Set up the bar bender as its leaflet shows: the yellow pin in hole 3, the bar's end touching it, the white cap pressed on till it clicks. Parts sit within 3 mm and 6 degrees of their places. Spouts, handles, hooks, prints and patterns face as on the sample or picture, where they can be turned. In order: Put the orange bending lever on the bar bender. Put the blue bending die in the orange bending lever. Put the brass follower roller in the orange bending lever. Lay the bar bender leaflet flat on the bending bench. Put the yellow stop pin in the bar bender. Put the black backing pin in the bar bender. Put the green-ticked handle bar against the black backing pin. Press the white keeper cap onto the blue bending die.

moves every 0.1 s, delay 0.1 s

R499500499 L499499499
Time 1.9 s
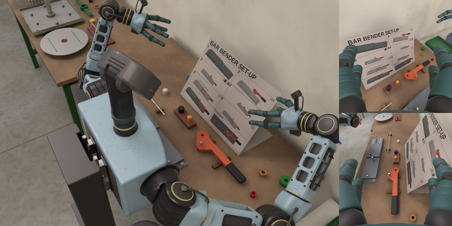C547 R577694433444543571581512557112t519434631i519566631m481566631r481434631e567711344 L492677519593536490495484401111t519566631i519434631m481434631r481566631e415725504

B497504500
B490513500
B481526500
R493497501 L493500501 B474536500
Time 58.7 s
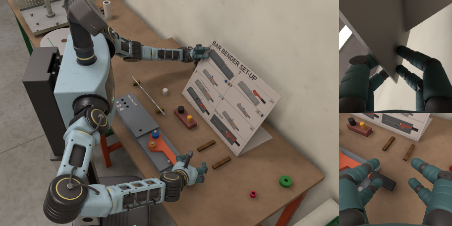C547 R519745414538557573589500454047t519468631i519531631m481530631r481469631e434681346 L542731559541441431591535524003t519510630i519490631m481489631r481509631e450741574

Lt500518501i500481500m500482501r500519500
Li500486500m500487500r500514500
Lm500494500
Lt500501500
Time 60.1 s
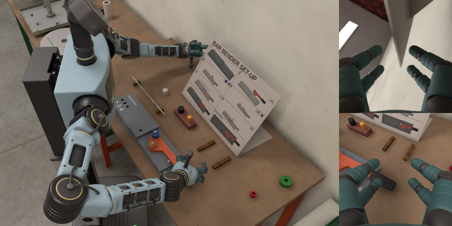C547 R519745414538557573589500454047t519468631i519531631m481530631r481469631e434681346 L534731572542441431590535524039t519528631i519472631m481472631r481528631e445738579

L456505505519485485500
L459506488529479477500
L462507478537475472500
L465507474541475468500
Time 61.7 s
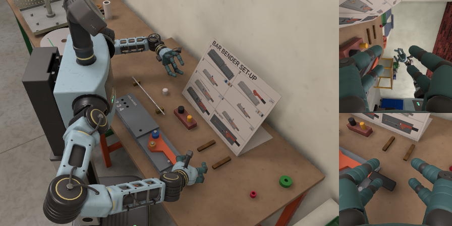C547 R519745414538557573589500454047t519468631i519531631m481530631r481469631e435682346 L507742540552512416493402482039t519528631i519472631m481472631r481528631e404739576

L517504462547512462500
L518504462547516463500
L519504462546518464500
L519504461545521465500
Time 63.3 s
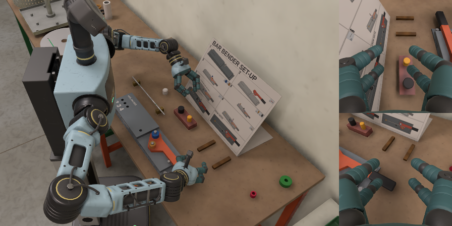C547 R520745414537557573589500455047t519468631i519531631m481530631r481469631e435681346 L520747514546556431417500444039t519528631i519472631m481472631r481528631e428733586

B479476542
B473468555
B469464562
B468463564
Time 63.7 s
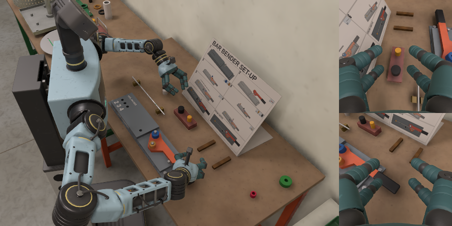C547 R517745417525557578595500469047t519468631i519531631m481530631r481469631e444681337 L502746515556556439427500432039t519528631i519472631m481472631r481528631e400733573

B471466560
B476472550
B483481535
B492491517
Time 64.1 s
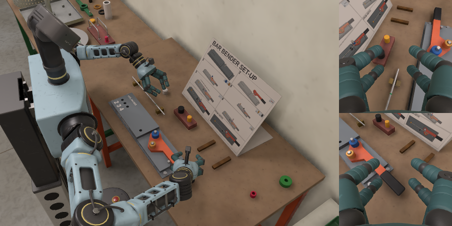C547 R515745419513557581599500484047t519468631i519531631m481530631r481469631e455682330 L485746514565556449438500422039t519528631i519472631m481472631r481528631e376733557

hold
hold
hold
hold
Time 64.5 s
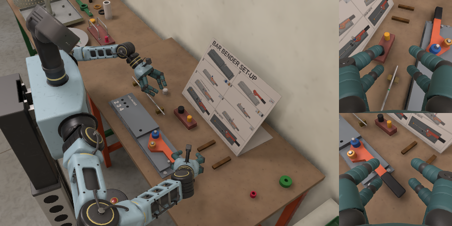C547 R515745421513557581599500484047t519468631i519531631m481530631r481469631e456682330 L485747516565556449438500421039t519528631i519472631m481472631r481528631e375733556

hold
hold
hold
hold
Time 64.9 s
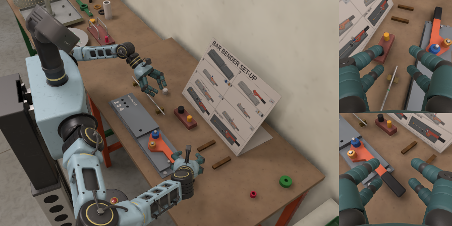C547 R515745420513557581599500484047t519468631i519531631m481530631r481469631e456681330 L484746515565556449438500421039t519528631i519472631m481472631r481528631e375733556

hold
hold
hold
L507502496t500499500i500503500m500502500r500498500
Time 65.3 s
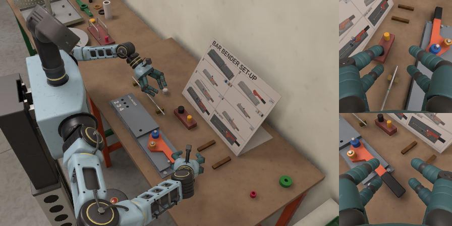C547 R515745420513557581599500484047t519468631i519531631m481530631r481469631e456681330 L484747515565556449438500421039t519528631i519472631m481472631r481528631e375733556

L518505491500501500500t500495499i500509498m500509498r500491498
L534509484500502500500t500497500i500505499m500504499r500496499
L547513478500503500500t500500501i500498500m500499500r500501500
L556516473501503501500t500502501i500496501m500496501
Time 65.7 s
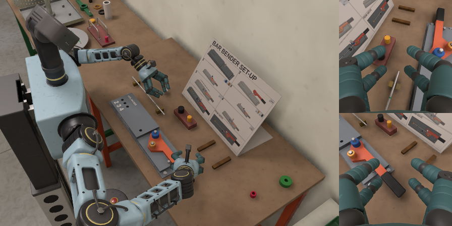C547 R515745420513557581599500484047t519468631i519531631m481530631r481469631e456681330 L493749511564556448437500422031t519525631i519477630m481477630r481523630e385738554

L560519470501504501500
L559522470501504500500
L554525472501504500500
L540525478
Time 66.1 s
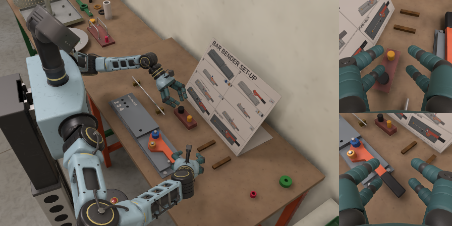C547 R515745420513557581599500484047t519468631i519531631m481530631r481469631e456681330 L512756502561557445434499425036t519526631i519474631m481474631r481526631e405743547

L526523485e525507480
L513516492
hold
hold
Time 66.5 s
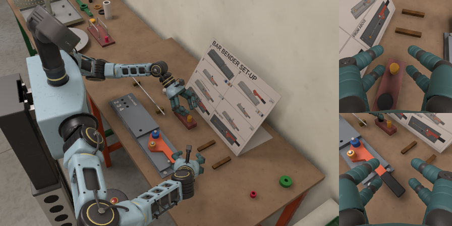C547 R515745420513557581599500484047t519468631i519531631m481530631r481469631e456681330 L519762498560557445433500426036t519526631i519474631m481474631r481526631e411744542

hold
hold
L501506500
L502511498
L504517497
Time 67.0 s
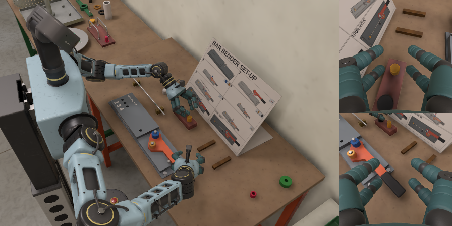C547 R515745420513557581599500484047t519468631i519531631m481530631r481469631e456681329 L519763498561557445433500426036t519526631i519474631m481474631r481526631e411745541

L505520496
L504519496
L503516497
L501510498
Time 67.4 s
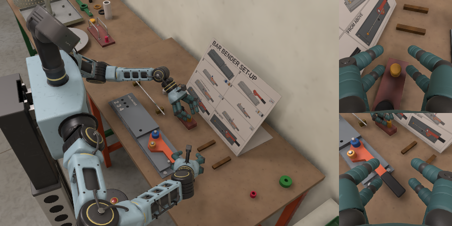C547 R515745420513557581599500484047t519468631i519531631m481530631r481469631e456681330 L521769497561557445433500426036t519526631i519474631m481474631r481526631e412746539

hold
hold
hold
hold
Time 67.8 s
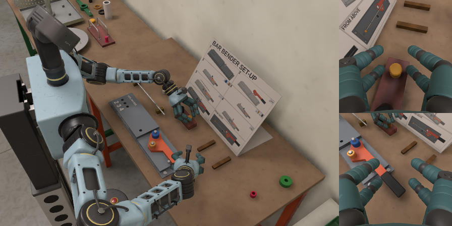C547 R515745420513557581599500484047t519468631i519531631m481530631r481469631e456681329 L521771496561557445433500426036t519526631i519474631m481474631r481526631e412746538

Lm500510501r500491502
Lm500519494r500481494
Lm500519494r500481494
Lm500519493r500481493
Lm500518492r500482492
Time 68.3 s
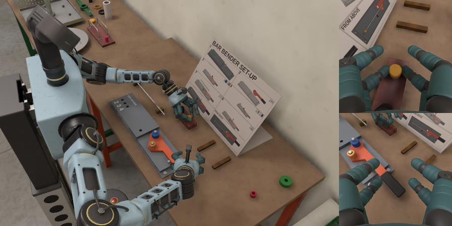C547 R515745420513557581599500484047t519468631i519531631m481530631r481469631e456681329 L521771496561557445433500426036t519526631i519474631m481484629r481516629e412746538

L499499501
hold
hold
hold
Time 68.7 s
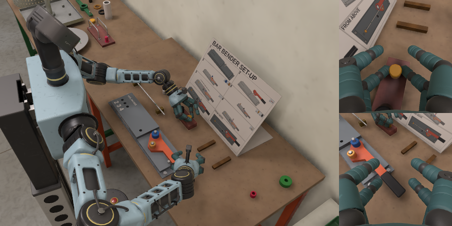C547 R515745420513557581599500484047t519468631i519531631m481530631r481469631e456681329 L521771497561557445433500426036t519526631i519474631m481485630r481515629e412746538

hold
hold
L498499501
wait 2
L499491501
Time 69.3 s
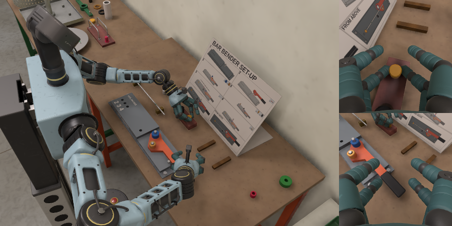C547 R515745420513557581599500484047t519468631i519531631m481530631r481469631e456681329 L521771497561557445433500426036t519526631i519474631m481485630r481515629e412746538

L498483501
L497473502
L492467503500501500500
L476465508500502500500
